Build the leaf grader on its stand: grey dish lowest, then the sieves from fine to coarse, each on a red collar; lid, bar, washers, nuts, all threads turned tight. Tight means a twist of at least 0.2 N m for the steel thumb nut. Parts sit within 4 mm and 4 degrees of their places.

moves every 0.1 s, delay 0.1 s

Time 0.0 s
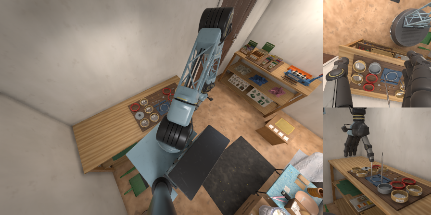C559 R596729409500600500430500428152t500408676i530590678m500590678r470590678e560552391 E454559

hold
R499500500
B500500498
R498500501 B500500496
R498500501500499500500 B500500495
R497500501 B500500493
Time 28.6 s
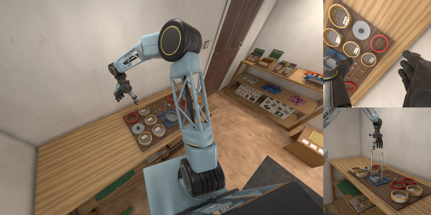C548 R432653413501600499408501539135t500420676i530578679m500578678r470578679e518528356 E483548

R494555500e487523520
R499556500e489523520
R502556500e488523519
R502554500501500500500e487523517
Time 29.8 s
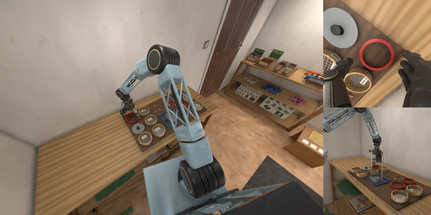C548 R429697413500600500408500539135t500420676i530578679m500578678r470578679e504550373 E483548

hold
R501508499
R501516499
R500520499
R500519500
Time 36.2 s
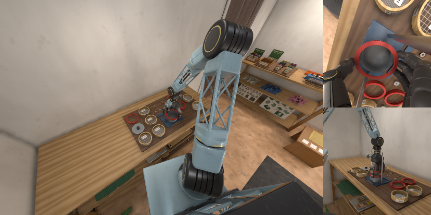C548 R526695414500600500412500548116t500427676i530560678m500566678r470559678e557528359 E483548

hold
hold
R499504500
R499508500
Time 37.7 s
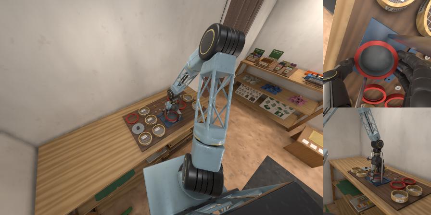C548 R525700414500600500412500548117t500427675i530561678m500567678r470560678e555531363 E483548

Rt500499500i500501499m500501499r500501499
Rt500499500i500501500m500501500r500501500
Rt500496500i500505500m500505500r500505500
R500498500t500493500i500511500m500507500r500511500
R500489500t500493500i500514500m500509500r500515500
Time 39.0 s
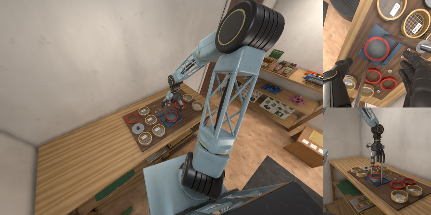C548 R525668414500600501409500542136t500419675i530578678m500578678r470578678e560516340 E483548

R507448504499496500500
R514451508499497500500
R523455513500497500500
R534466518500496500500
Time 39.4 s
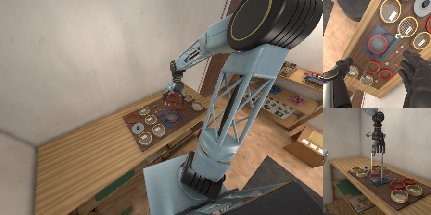C548 R529645416500600500407500536136t500419676i530578678m500578678r470578678e560509327 E483548

R541478522499496500500
R546490526499496500500
R548499527500496500500e525512515
R548504525500497500500
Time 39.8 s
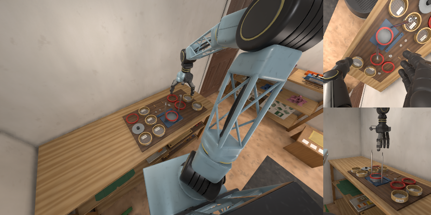C548 R545634425500600500405500531136t500419676i530578678m500578678r470578678e565509325 E483548

R548507525500497500500
R547508525500496499500
R547509525501496499500
R546512525501496499500
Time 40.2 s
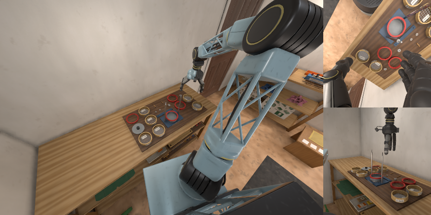C548 R565637436500600499403500525136t500419676i530578678m500578678r470578678e576516333 E483548

R545516524500496499500
R541523522500497500500
R537531520501497500500e526525521
R530539516501496499500e524526521
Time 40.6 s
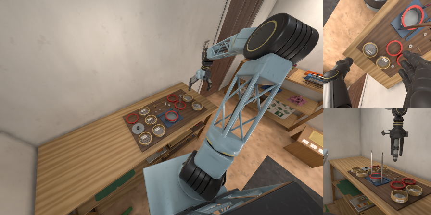C548 R585644446499600499402500520136t500419676i530578678m500578678r470578678e586525342 E483548

R523545513501496499500
R514550508501496499500
R508552504501496499500
R503554501501496500500
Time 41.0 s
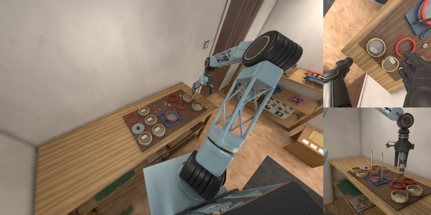C548 R595663452500600499401500514136t500419676i530578678m500578678r470578678e595537352 E483548

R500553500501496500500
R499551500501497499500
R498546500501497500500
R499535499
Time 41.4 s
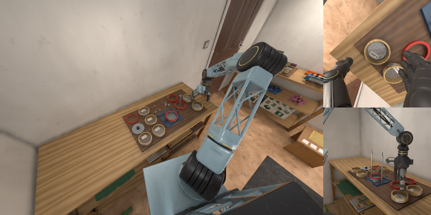C548 R597683453500600500400500509136t500419676i530578678m500578678r470578678e599547361 E483548

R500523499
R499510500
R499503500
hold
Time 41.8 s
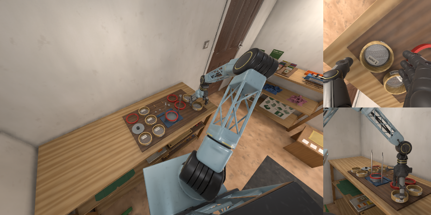C548 R596697453500600500400500507136t500419676i530578678m500578678r470578678e600553364 E483548

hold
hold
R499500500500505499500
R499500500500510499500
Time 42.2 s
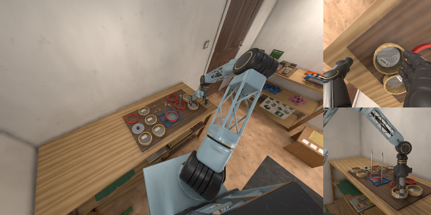C548 R596697453500600500400500507136t500419676i530578678m500578678r470578678e600553364 E483548

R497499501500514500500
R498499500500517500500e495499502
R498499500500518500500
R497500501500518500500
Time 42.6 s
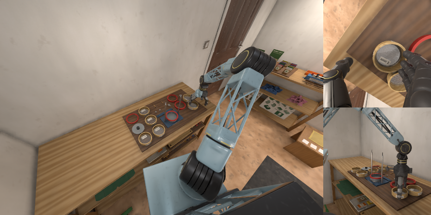C548 R595697453500600500404500526136t500419676i530578678m500578678r470578678e597552366 E483548

R496499501500519500500
R497500500500519500500
R497500500500518500500
R498500501500518500500
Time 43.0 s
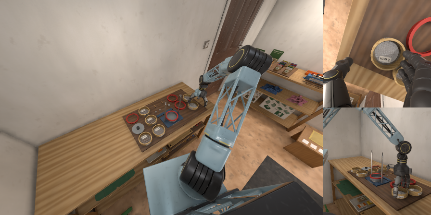C548 R594696453500600500413500550136t500419676i530578678m500578678r470578678e593550367 E483548

R497500501500518500500
R497500500500518500500
R497500500500518500500
R497499501500518500500
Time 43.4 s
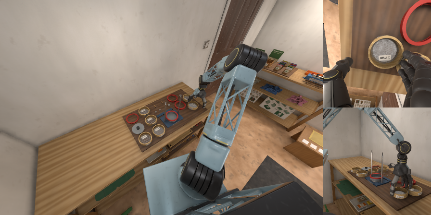C548 R593697453500600500433500574136t500419676i530578678m500578678r470578678e589549368 E483548

R497499501500518500500
R497499500500518500500
R497500500500518500500
R497500501500518500500
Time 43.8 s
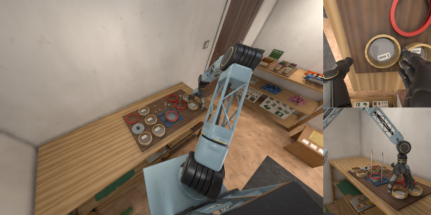C548 R592696454500600500456500590136t500419676i530578678m500578678r470578678e585548370 E483548

R497500501500518500500
R498500500500518499500
R497500500500518499500
R496500501500518500500
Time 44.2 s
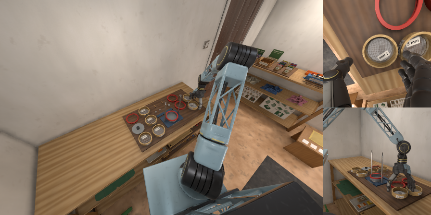C548 R591696454500600500479500598136t500419676i530578678m500578678r470578678e580547371 E483548

R497500501500518500500
R498500500500518500500
R497499500500518500500
R497499500500518500500
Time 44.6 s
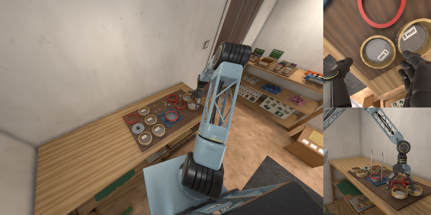C548 R589697454500600500510500599136t500419676i530578678m500578678r470578678e575547373 E483548

R497500501500518500500
R497500501500518500500
R497500500500518500500
R497500500500518500500
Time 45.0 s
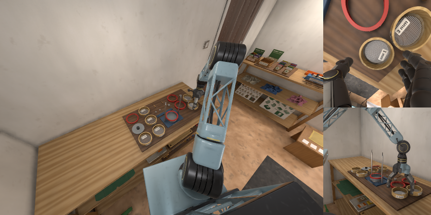C548 R588696454500600500537500593136t500419676i530578678m500578678r470578678e571547374 E483548

R497500501500518500500
R498499501500518499500
R497499500500517499500
R497500500500516500500e495499501
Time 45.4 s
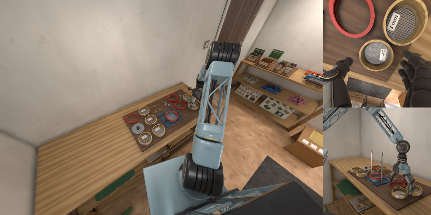C548 R587696455500600500561500579136t500419676i530578678m500578678r470578678e566547375 E483548

R498500500500514500500
R500500500500510500500
R499500500501505500500
hold
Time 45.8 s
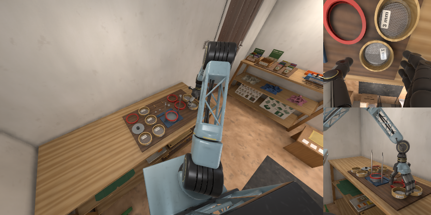C548 R586697455500600500576500564136t500419676i530578678m500578678r470578678e564547376 E483548

R500500500500500500500
hold
R499501501t500502500i500498500m500497500r500498500
R500506500t500505500i500495500m500495500r500495500
